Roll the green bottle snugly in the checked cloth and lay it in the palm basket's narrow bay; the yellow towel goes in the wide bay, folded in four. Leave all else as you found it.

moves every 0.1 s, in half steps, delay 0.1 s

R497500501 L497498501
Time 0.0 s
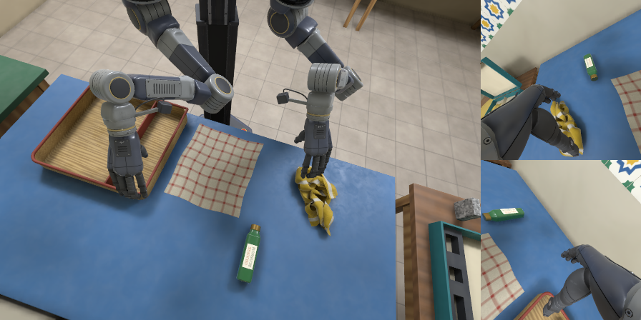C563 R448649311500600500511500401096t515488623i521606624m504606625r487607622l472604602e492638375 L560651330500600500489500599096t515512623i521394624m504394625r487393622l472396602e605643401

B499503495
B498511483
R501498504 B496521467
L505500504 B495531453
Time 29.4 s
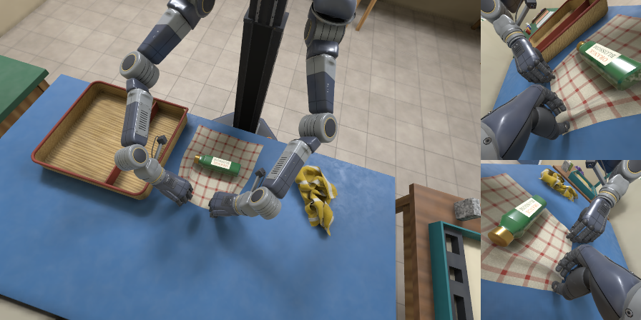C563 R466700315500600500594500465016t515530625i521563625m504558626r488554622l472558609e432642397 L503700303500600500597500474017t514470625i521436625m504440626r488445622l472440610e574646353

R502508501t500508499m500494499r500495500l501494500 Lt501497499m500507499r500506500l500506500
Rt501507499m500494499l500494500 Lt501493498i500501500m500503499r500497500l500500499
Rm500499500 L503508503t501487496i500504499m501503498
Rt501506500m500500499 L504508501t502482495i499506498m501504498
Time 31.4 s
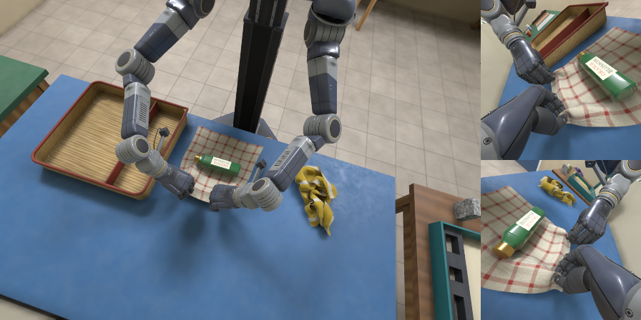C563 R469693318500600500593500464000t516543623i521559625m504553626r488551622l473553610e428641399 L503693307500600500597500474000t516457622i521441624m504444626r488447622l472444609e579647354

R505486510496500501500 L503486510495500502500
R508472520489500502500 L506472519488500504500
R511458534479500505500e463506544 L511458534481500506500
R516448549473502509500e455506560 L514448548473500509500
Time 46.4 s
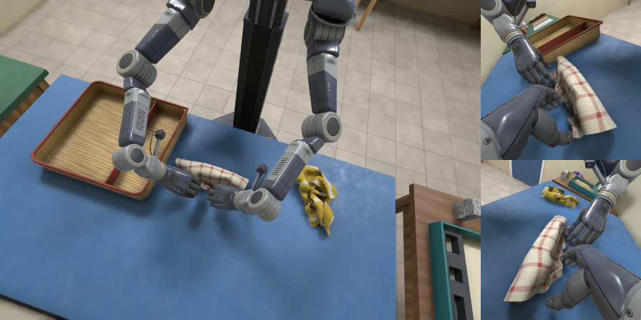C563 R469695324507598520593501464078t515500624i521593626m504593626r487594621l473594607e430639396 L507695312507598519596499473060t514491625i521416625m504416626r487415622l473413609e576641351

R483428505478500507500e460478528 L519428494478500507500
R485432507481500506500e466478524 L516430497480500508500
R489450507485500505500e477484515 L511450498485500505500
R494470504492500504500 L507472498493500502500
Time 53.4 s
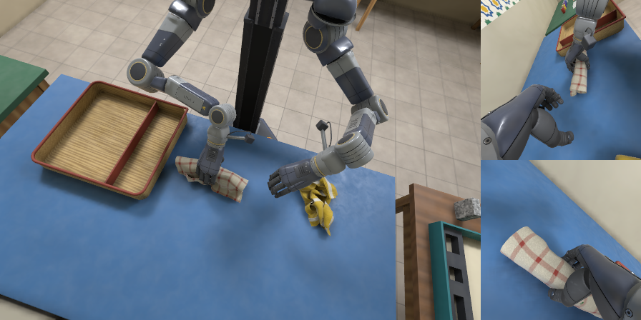C563 R494695332500600500469500405044t517514625i520573625m503572626r488570622l472568610e435648399 L550666315500600501598500520060t514491625i521416625m504416626r487415622l473413609e621644371

R497480503
hold
hold
hold
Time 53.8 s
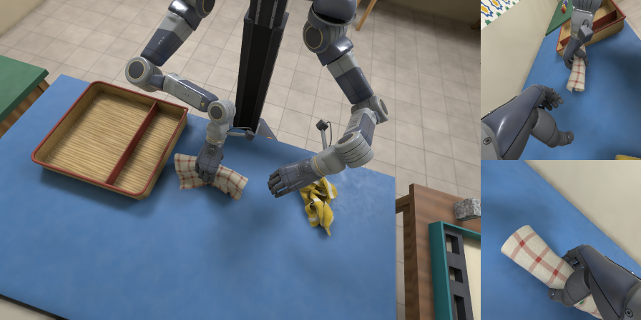C563 R494692332500600500469500405044t517514625i520573625m503572626r488570622l472568610e434646398 L550666315500600501598500520060t514491625i521416625m504416626r487415622l473413609e621644371

hold
hold
R499496504
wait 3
R494482504e495488496
R489464507e489482496
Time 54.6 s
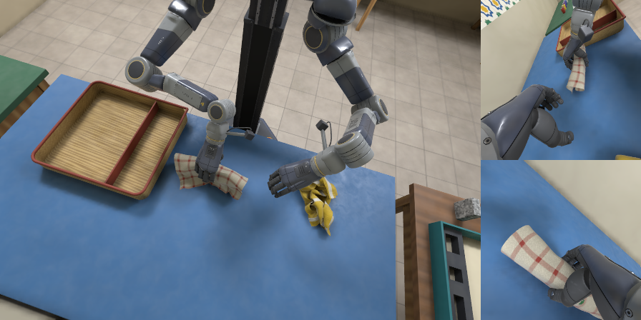C563 R494691332500600500469500405044t517514625i520573625m503572626r488570622l472568610e434647398 L550666315500600501598500520060t514491625i521416625m504416626r487415622l473413609e621644371

R479446510500496500500e478478503
R472434513500488500500e466472511
R460432515500478500500r500494498e453470523
R453438519500470500500e446472538
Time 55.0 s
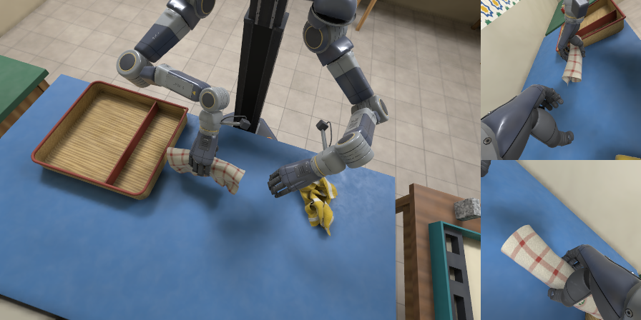C563 R489679334500600500476500403043t517514625i520573625m503572626r488570622l472568610e429642399 L550666315500600501598500520060t514491625i521416625m504416626r487415622l473413609e621644371

R450452520500466500500e446478548
R449466522500466500500r501495499e450484556
R450480526500466500500e454492562
R452492527500464500500e459496566
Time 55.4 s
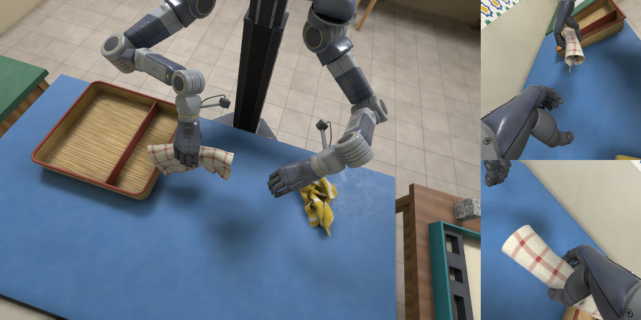C563 R477670338500600500501500400043t518514625i520573625m503571626r487570622l472567610e417637410 L550666315500600501598500520060t514491625i521416625m504416626r487415622l473413609e621644371

R452498527500464500500e465498566
R452498527500464500500e470494564
R451498529500464500500
R449498528500466500500
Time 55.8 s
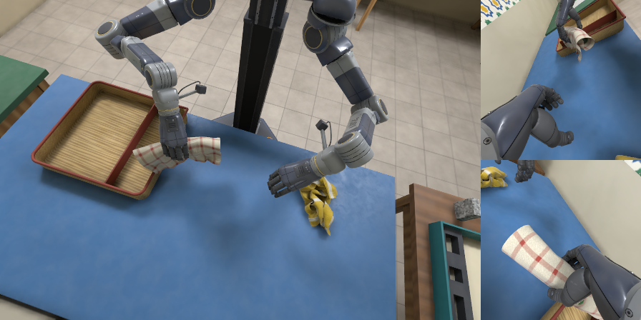C563 R466670344500600500529500404043t518514625i520573625m503571626r488570622l472568610e409636425 L550666315500600501598500520060t514491625i521416625m504416626r487415622l473413609e621645371

R452498527500466500500
R452498527500464500500
R452498527500464500500
R452500527501464503500e493496530
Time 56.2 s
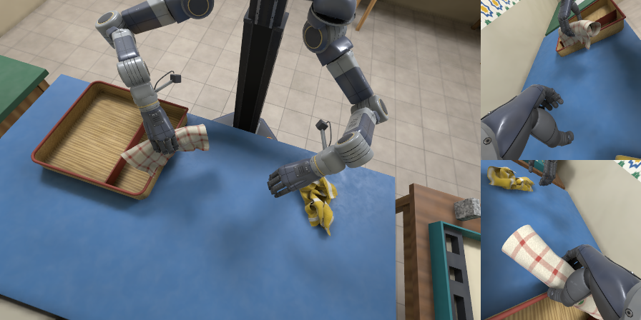C563 R455671349500600500553500415043t518514625i520573625m503571626r488570622l472568610e405636437 L550666315500600501598500520060t514491625i521416625m504416626r487415622l473413609e621645371

R452500527501464503500e494492521
R452498527500464500500e498498518
R451498529500464500500e498498510
R453498530500464500500e498496506
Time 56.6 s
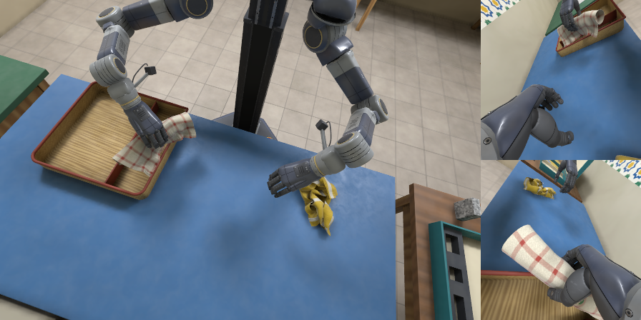C563 R444671355500600500574500433043t518514625i520573625m503571626r488570622l472567610e405636443 L550666315500600501598499520060t514491625i521416625m504416626r487415622l473413609e621644371

R452498527500464500500e497494501
R452498525500464500500e497490497
R456498527500466500500e496488494
R459498524499468502500
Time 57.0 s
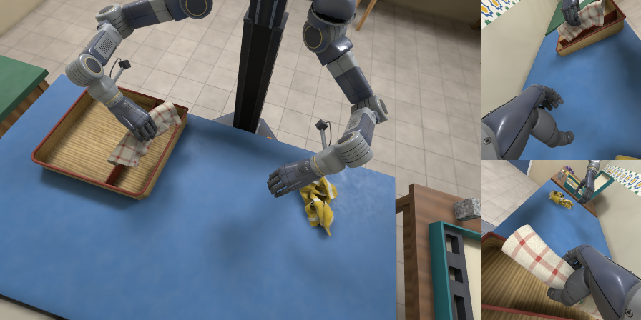C563 R433671361501600500589499455043t518514625i520573625m503571626r488570622l472567610e404635445 L550666315500600501598499520060t514491625i521416625m504416626r487415622l473413609e621644371

R470498519499476502500
R481496512502484501500
R491496507
hold
